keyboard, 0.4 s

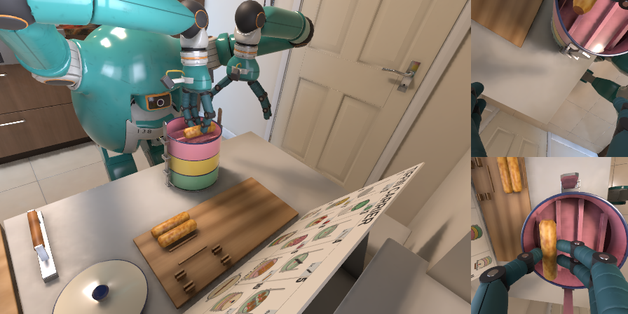R -54 305 555, 13 98 -14, -64 19 75, 17, tips 0 -17 145, 12 16 146, -12 16 146. L 43 299 671, 0 100 -1, -94 0 34, 126, tips 0 91 135, 12 -90 136, -12 -91 136. Camera 1283, 7 57 82, 99 -12 0

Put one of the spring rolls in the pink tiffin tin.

R> d3 f27 s5 x15 middle 0 -2 0
